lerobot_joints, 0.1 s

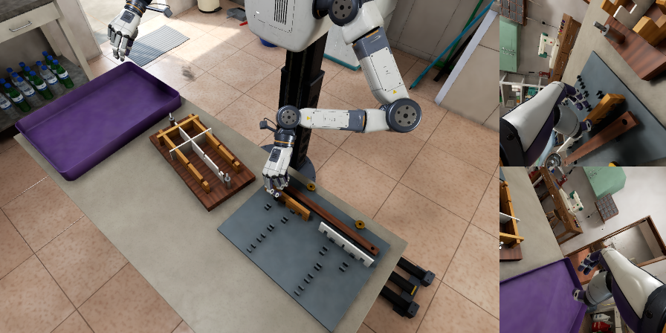R joints 43 98 -57 131 39 -26 30, 485 -365 286, 45 -15 -88, 79 53 31, 37, tips 15 21 124, 24 72 125, 6 73 125, -10 40 66, -21 39 60. L joints 13 51 -44 123 0 -86 42, 451 311 84, 2 47 -88, -100 3 0, 26, tips 15 -26 124, 24 -67 125, 7 -68 125, -10 -40 66, -22 -39 60. Torso joints 843. Base. Camera 907 588 905, -44 -40 -80, -66 75 -1
{"right_j1.pos": 42.8, "right_j2.pos": 98.2, "right_j3.pos": -57.2, "right_j4.pos": 130.6, "right_j5.pos": 39.1, "right_j6.pos": -25.7, "right_j7.pos": 30.3, "right_grip.pos": 39, "right_thumb_x.pos": 14.7, "right_thumb_y.pos": 20.9, "right_thumb_z.pos": 124.2, "right_index_x.pos": 23.7, "right_index_y.pos": 72.5, "right_index_z.pos": 125.2, "right_middle_x.pos": 6.0, "right_middle_y.pos": 73.2, "right_middle_z.pos": 125.0, "right_ring_x.pos": -9.9, "right_ring_y.pos": 40.1, "right_ring_z.pos": 66.1, "right_little_x.pos": -21.4, "right_little_y.pos": 39.4, "right_little_z.pos": 59.6, "left_j1.pos": 13.2, "left_j2.pos": 51.0, "left_j3.pos": -43.9, "left_j4.pos": 122.9, "left_j5.pos": -0.1, "left_j6.pos": -85.6, "left_j7.pos": 41.9, "left_grip.pos": 27, "left_thumb_x.pos": 15.0, "left_thumb_y.pos": -26.2, "left_thumb_z.pos": 124.1, "left_index_x.pos": 23.9, "left_index_y.pos": -66.8, "left_index_z.pos": 125.1, "left_middle_x.pos": 6.7, "left_middle_y.pos": -67.8, "left_middle_z.pos": 125.1, "left_ring_x.pos": -10.1, "left_ring_y.pos": -40.0, "left_ring_z.pos": 65.9, "left_little_x.pos": -21.7, "left_little_y.pos": -39.2, "left_little_z.pos": 59.7, "t1.pos": 842.6, "forward.pos": 0.0, "left.pos": 0.0, "turn_left.pos": 0.0}

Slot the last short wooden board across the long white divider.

{"right_j1.pos": 42.8, "right_j2.pos": 98.2, "right_j3.pos": -57.3, "right_j4.pos": 130.6, "right_j5.pos": 39.1, "right_j6.pos": -25.7, "right_j7.pos": 30.3, "right_grip.pos": 39, "right_thumb_x.pos": 14.5, "right_thumb_y.pos": 20.7, "right_thumb_z.pos": 124.3, "right_index_x.pos": 23.6, "right_index_y.pos": 72.6, "right_index_z.pos": 125.2, "right_middle_x.pos": 6.0, "right_middle_y.pos": 72.5, "right_middle_z.pos": 125.2, "right_ring_x.pos": -9.9, "right_ring_y.pos": 40.2, "right_ring_z.pos": 66.4, "right_little_x.pos": -20.8, "right_little_y.pos": 39.4, "right_little_z.pos": 58.9, "left_j1.pos": 13.1, "left_j2.pos": 51.0, "left_j3.pos": -43.9, "left_j4.pos": 122.7, "left_j5.pos": -0.3, "left_j6.pos": -85.3, "left_j7.pos": 42.0, "left_grip.pos": 27, "left_thumb_x.pos": 15.0, "left_thumb_y.pos": -26.3, "left_thumb_z.pos": 124.1, "left_index_x.pos": 23.9, "left_index_y.pos": -67.3, "left_index_z.pos": 125.0, "left_middle_x.pos": 6.7, "left_middle_y.pos": -67.9, "left_middle_z.pos": 125.1, "left_ring_x.pos": -10.2, "left_ring_y.pos": -39.8, "left_ring_z.pos": 66.3, "left_little_x.pos": -21.0, "left_little_y.pos": -39.0, "left_little_z.pos": 59.1, "t1.pos": 842.5, "forward.pos": 0.0, "left.pos": 0.0, "turn_left.pos": 0.0}
